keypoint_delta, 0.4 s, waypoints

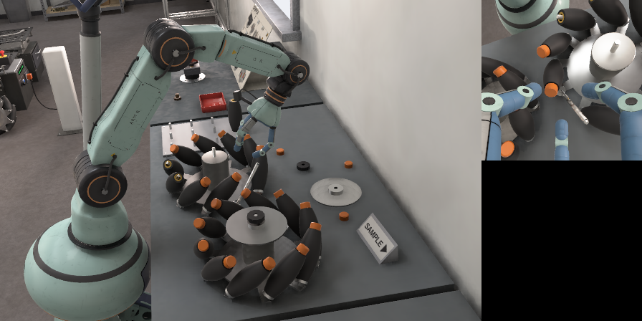R -40 710 1283, -56 82 -15, 46 45 77, 57, tips 0 -37 147, 31 18 146, -32 18 147. Base. Camera 895, -4 51 86, 100 7 0

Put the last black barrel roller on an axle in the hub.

R470443534545534488535513514t500500500i500500500m500500500 B500501500
